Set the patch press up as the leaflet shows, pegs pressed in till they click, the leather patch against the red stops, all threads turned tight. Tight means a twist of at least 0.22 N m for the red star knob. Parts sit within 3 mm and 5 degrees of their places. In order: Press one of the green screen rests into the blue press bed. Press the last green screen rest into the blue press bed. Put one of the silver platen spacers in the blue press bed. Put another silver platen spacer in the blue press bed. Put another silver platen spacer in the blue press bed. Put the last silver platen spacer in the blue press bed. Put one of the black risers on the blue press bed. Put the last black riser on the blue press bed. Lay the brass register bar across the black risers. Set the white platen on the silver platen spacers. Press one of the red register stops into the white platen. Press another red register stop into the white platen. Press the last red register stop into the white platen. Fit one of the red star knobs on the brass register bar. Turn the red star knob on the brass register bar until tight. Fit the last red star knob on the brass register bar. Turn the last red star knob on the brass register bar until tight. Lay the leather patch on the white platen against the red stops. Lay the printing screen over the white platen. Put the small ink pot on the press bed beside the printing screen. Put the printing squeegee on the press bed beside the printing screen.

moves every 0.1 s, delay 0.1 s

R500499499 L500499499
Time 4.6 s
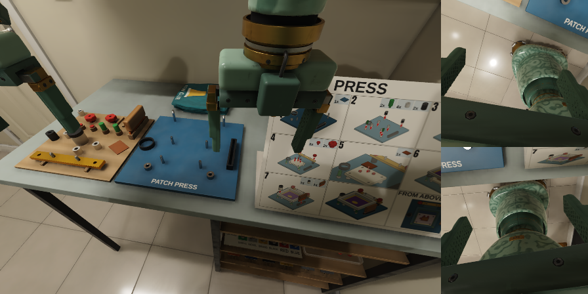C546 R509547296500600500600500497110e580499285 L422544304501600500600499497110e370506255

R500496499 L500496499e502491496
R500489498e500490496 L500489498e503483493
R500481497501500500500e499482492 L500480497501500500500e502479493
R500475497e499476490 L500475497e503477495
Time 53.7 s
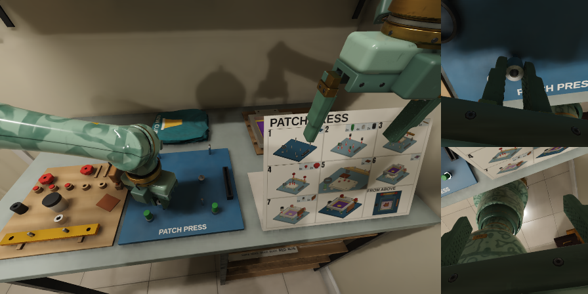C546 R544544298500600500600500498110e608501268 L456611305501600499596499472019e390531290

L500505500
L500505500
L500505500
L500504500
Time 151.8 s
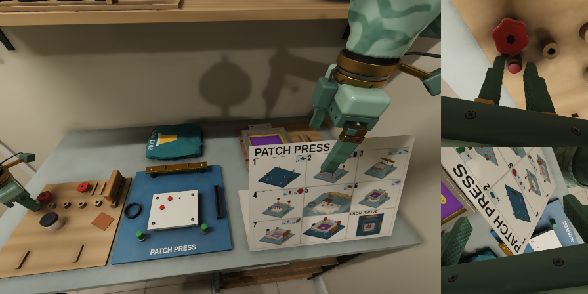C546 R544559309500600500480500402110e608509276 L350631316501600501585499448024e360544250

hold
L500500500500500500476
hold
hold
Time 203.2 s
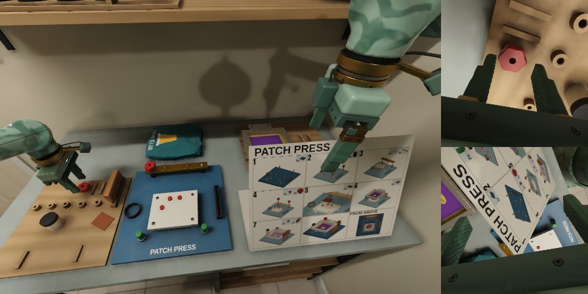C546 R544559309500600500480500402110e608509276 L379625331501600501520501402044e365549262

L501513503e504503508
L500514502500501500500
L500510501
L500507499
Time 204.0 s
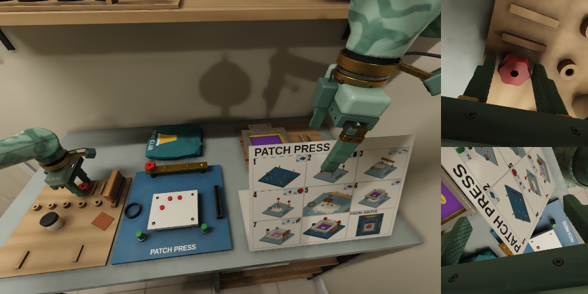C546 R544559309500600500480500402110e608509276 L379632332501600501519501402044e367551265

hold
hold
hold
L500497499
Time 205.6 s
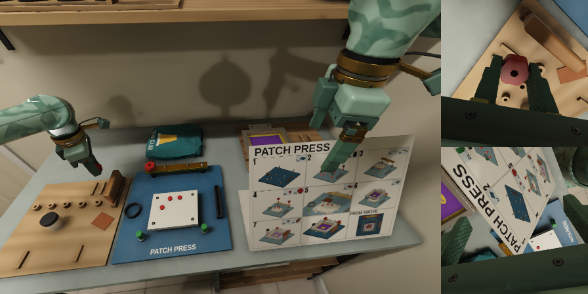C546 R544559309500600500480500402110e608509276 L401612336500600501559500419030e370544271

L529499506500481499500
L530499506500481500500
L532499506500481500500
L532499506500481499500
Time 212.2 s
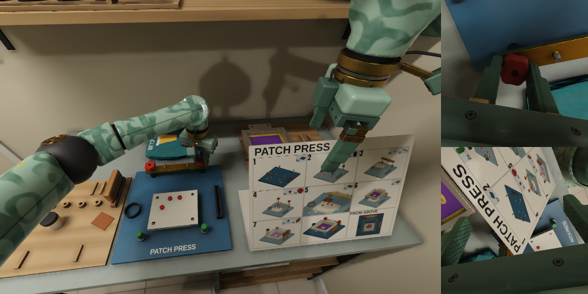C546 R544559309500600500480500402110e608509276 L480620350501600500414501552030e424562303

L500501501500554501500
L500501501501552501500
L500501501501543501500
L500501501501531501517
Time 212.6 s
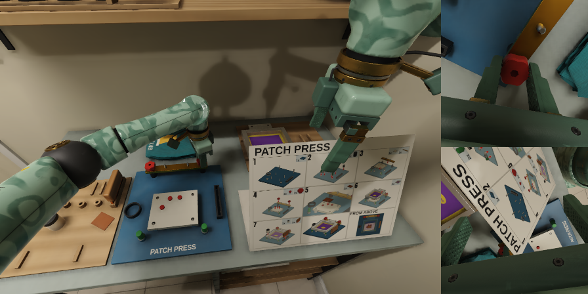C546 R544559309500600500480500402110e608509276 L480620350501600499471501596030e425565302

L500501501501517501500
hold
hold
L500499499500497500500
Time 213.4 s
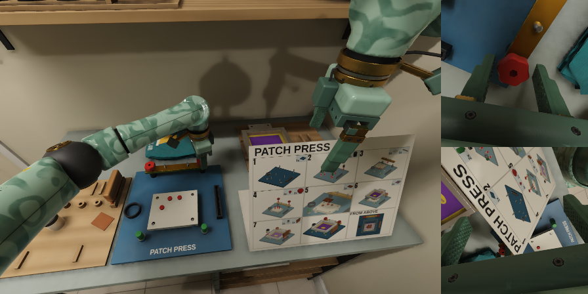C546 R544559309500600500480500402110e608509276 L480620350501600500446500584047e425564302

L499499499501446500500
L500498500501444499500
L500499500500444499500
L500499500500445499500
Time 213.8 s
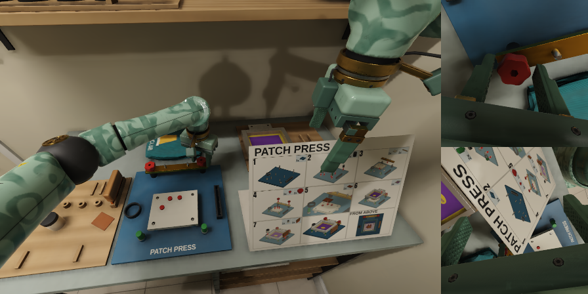C546 R544559309500600500480500402110e608509276 L480620350501600500402501518047e425561303

L500500499501446500500
L500500499501445500500
L500499500500445499500e499490503
L500499500500445499500
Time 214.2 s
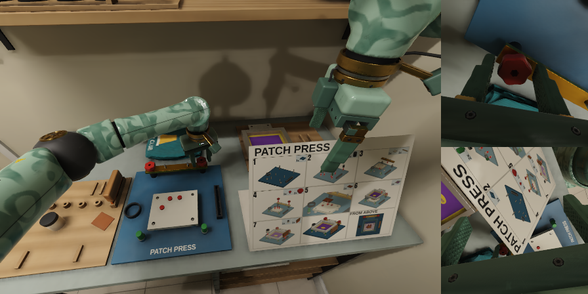C546 R544559309500600500480500402110e608509276 L480620350501600500420501440047e424558304

L500499500500445500500
L500499499500445500500
L500500499501445500500
L500500499501445499500
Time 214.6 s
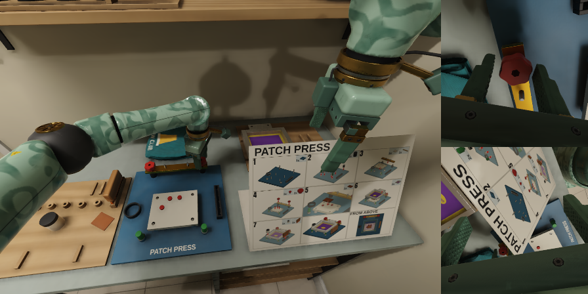C546 R544559309500600500480500402110e608509276 L480620350500600500490500400047e424555304

L500499499500445499500
L500499500500445499500e501489502
L500499500500445500500
L500499499500445500500
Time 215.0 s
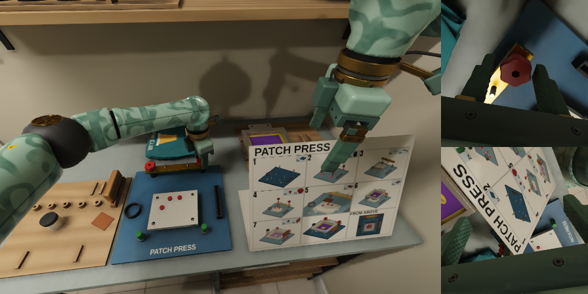C546 R544559309500600500480500402110e608509276 L480620350500600500566500425047e425551305

L500499499501445500500
L500500499501445499500
L500499500500445499500
L500499500500446499500
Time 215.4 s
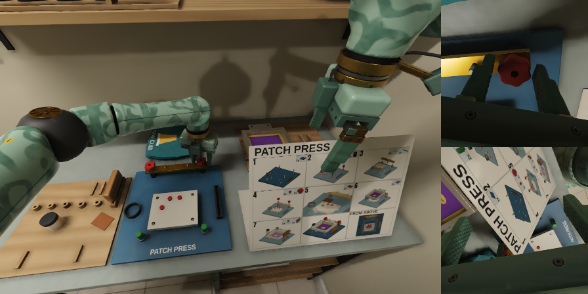C546 R544559309500600500480500402110e608509276 L480620350500600500600500498047e425548306

L500499500500445500500e503488501
L500500499500445500500
L500499499501445499500
L500499499501445499500
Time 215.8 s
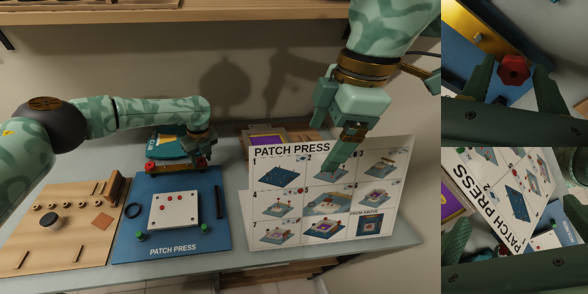C546 R544559309500600500480500402110e608509276 L480620350501600500569500572047e426543306

L499499500500445500500
L500500500500447500500e505488500
L501499500501457500500
L501499498500469499500e511479501
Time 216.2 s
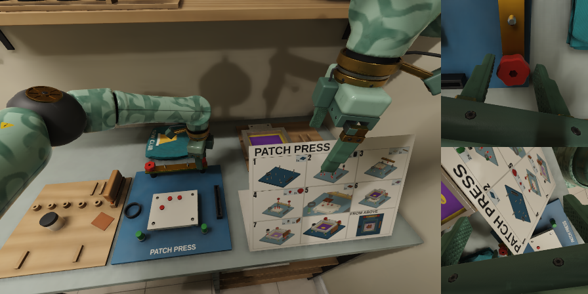C546 R544559309500600500480500402110e608509276 L480620350500600500501500600047e428539306

L500499499500483499500e511478500
hold
hold
hold
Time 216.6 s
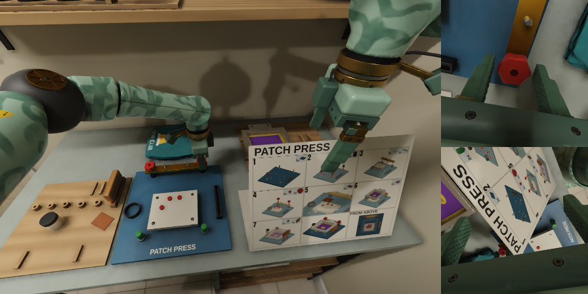C546 R544559309500600500480500402110e608509276 L480620350501600500485500599047e431533306

L500500499500500500476
L500500499
hold
hold
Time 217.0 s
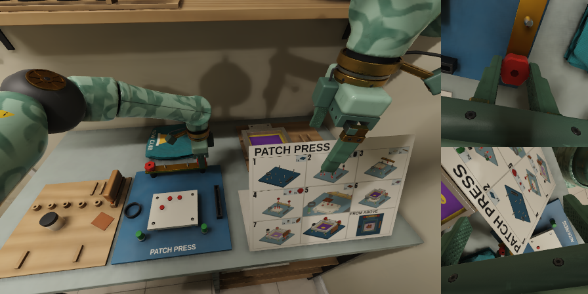C546 R544559309500600500480500402110e608509276 L480620350501600500485500599030e431534307

L500499500500502500500
L500499500500515500500
L500499500500530500490
L500499500500543501500
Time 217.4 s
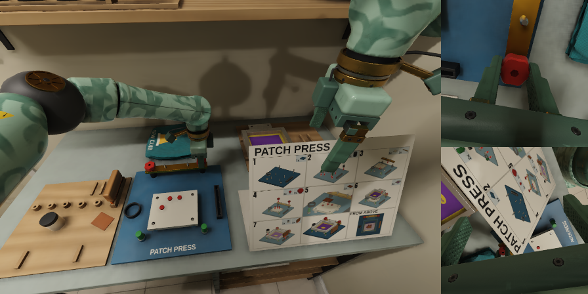C546 R544559309500600500480500402110e608509276 L480620350501600500508500600030e430535306

L500499500500551501500
L500499500500554501500
L500499500500555501500
L500499501500555501500e497508499
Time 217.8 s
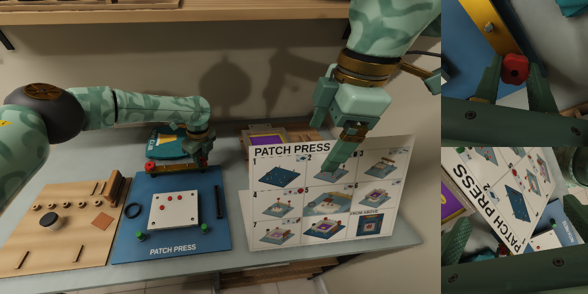C546 R544559309500600500480500402110e608509276 L480620350501600500576499565030e427540306

L500499501500556501500
L500499501500555501500
L499499501500555501500
L500499501500555501500
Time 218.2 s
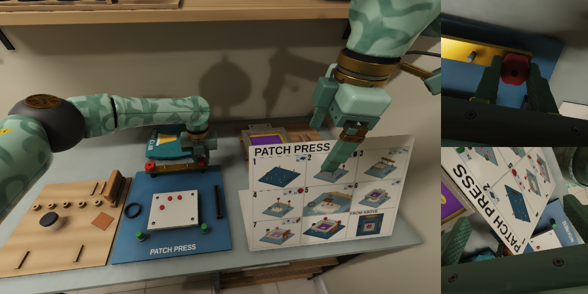C546 R544559309500600500480500402110e608509276 L480620350501600500599499488030e425545306

L500499501500555501500
L500499501500555501500e500506499
L500499501501555501500
L500499501501555502500
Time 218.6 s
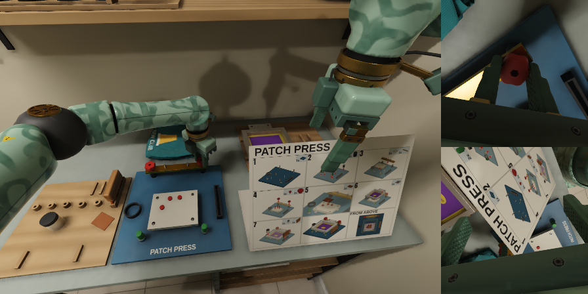C546 R544559309500600500480500402110e608509276 L480620350502600500558499419030e424549305

L500499501501555502500
L500499501501556501500
L500499501501555501500
L500499501501555501500
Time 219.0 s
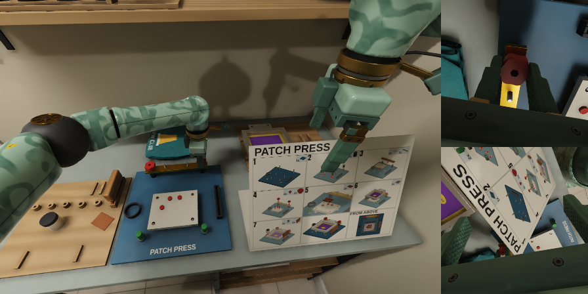C546 R544559309500600500480500402110e608509276 L480620350501600499479500402030e424553305

L500499501501555501500
L500499501501555501500
L500499500501555501500e500504499
L500499500501555501500
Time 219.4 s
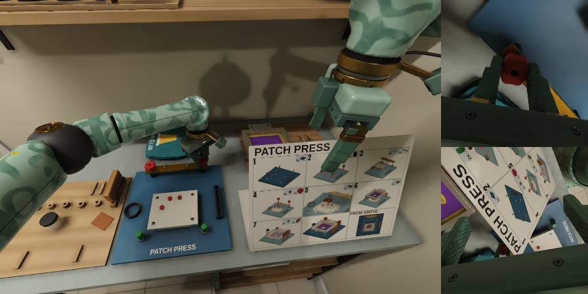C546 R544559309500600500480500402110e608509276 L480620350501600499414501449030e424556304

L500499500501555501500
L500499500501555501500
L499499500500556501500
L499499500500555501500
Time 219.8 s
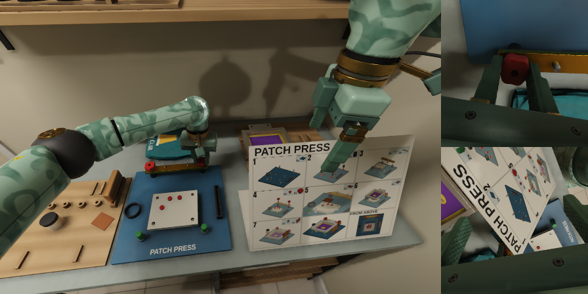C546 R544559309500600500480500402110e608509276 L480621350501600499404501529030e424559303

L499499500500555501500
L499499500500555501500
L499499500500553501500
L499499500500545501500
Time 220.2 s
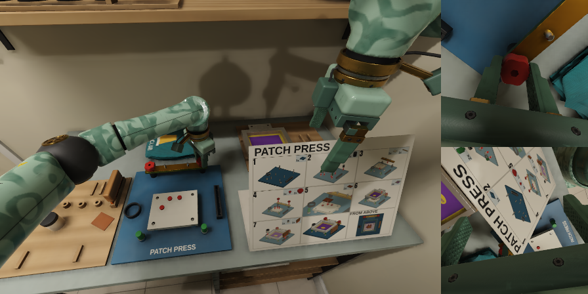C546 R544559309500600500480500402110e608509276 L480621350501600500455501589030e425562302

L499499500500533501516
L499499500501518501500
hold
L500499500500501500500
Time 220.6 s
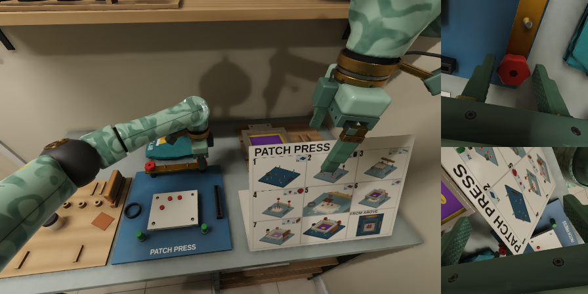C546 R544559309500600500480500402110e608509276 L480620350501600500485500599046e425564302

L500499500500498500500
L500500499500485500500e500495502
L500500499500470500500
L500499499500457500500
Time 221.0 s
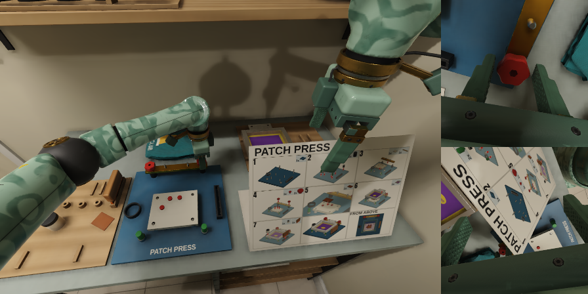C546 R544559309500600500480500402110e608509276 L480620350500600500464500593046e425562303

L500499500500449499500
L500499500501446499500
L500500499501445500500
L500500499500445500500e500491503
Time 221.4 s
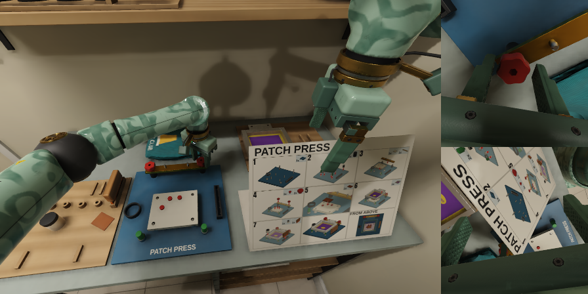C546 R544559309500600500480500402110e608509276 L480621350501600500408500540046e424560303

L500499500500445500500
L500499500501444500500
L501499499501445499500
L500499499500445499500
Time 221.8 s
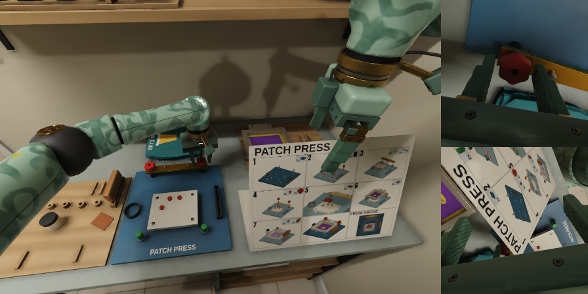C546 R544559309500600500480500402110e608509276 L480620350501600500409501459046e424556304

L500499500500445500500
L500499500500445500500e501490502
L500500499501445500500
L499499499501445500500
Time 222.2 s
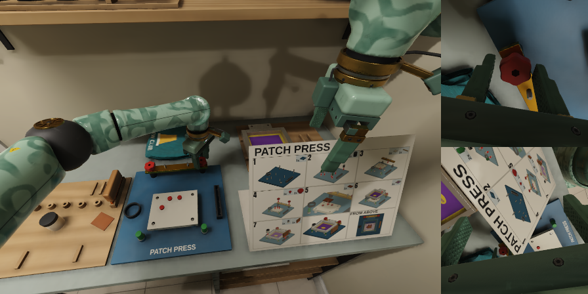C546 R544559309500600500480500402110e608509276 L480620350500600500468500405046e424553305

L500499499500445499500
L500499500500445499500
L500500500500445500500e502489501
L500499499500445500500
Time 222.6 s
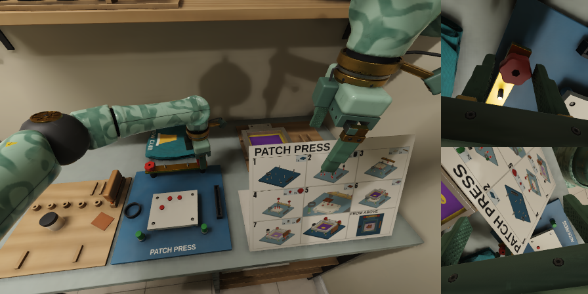C546 R544559309500600500480500402110e608509276 L480620350500600500548500412046e425549305

L500498500501446500500
L500499499501445499500
L500500499501445499500
L500500500500445499500e503489501
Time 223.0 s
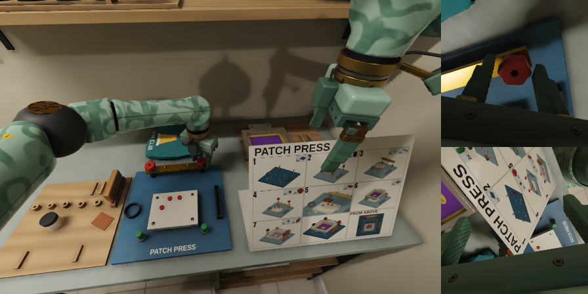C546 R544559309500600500480500402110e608509276 L480620350500600501597500476046e425545306

L500499500500445499500
L500499499500445500500
L500499499500445500500
L500499500500445499500
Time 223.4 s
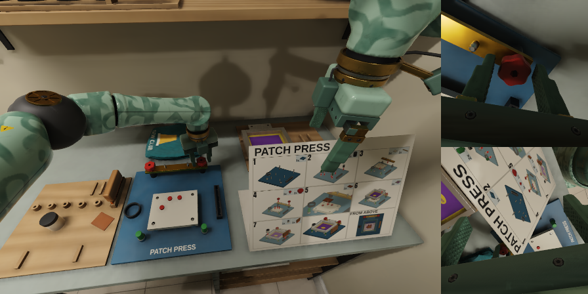C546 R544559309500600500480500402110e608509276 L480620350500600500584500555046e427541306

L500499500501445499500e505487501
L500499499501445500500
L500499499500447500500
L500499499500456499500
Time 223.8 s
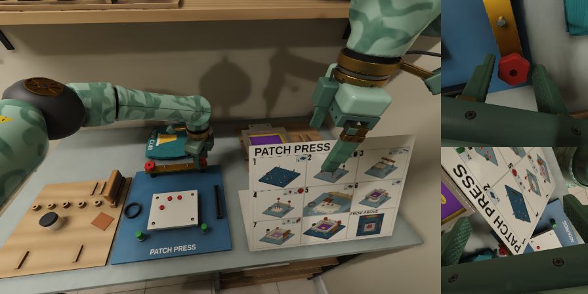C546 R544559309500600500480500402110e608509276 L480620350500600500517500599046e430536307

L500499500500467499500
L500500499500482500500
L500500499
hold
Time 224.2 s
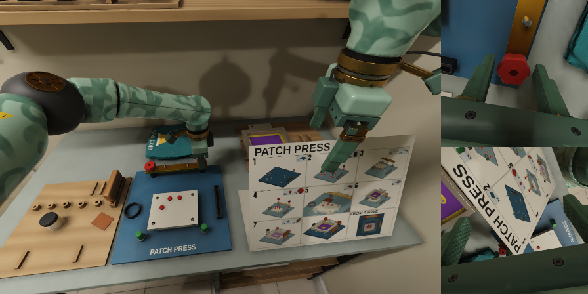C546 R544559309500600500480500402110e608509276 L480620350501600500485500599046e430534306

L500499500500500500500
hold
L500500499500500500477
hold
hold
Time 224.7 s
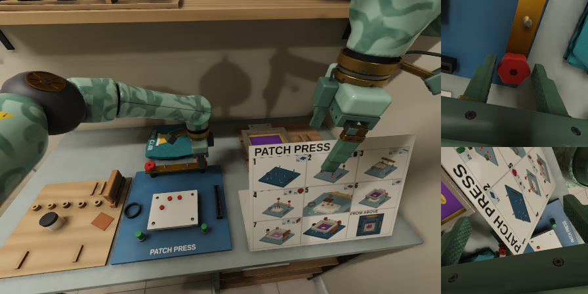C546 R544559309500600500480500402110e608509276 L480620350501600500485500599031e430534307

hold
L500499500500502500500
L500499500500515500490
L500499500500530500500e498503500
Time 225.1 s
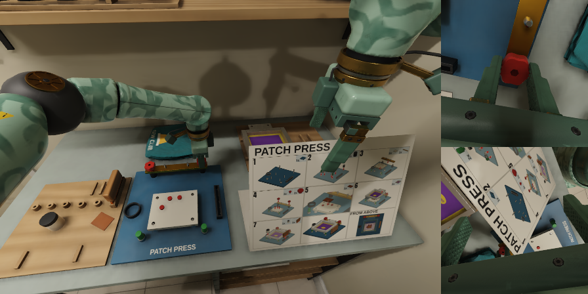C546 R544559309500600500480500402110e608509276 L480620350500600500489500599030e430535306

L500499500500543500500
L500499500500551500500
L500499500500554500500
L500499500500555501500
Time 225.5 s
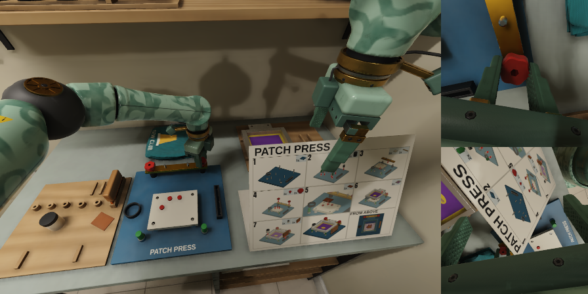C546 R544559309500600500480500402110e608509276 L480620350501600500553500585030e428539306

L500499500500555501500
L500499500500555501500
L500499500500555501500e498508499
L500499500500555501500
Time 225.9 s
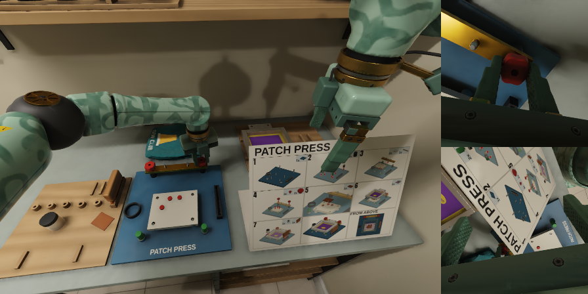C546 R544559309500600500480500402110e608509276 L480620350501600500598499519030e426543306

L500499500500555501500
L500499500500555501500
L499499500500555501500
L499499500500555502500
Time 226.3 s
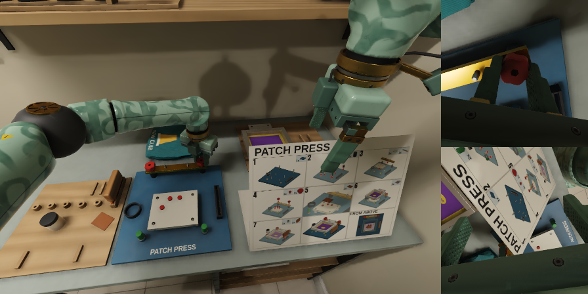C546 R544559309500600500480500402110e608509276 L480620350502600500580499441030e424548305

L500499501500556502500
L500499501500555502500e503505500
L500499501500555502500
L499499501501555501500
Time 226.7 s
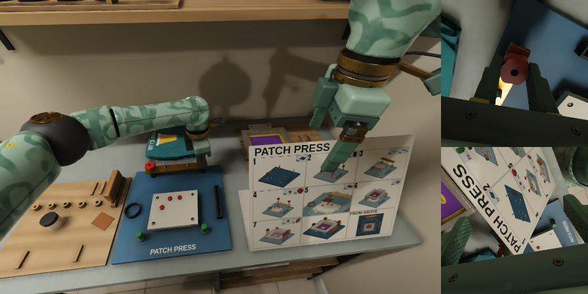C546 R544559309500600500480500402110e608509276 L480620350501600499511499401030e424552305

L499499501501555501500
L499499501501556501500
L500499501501555501500
L500499501501555501500
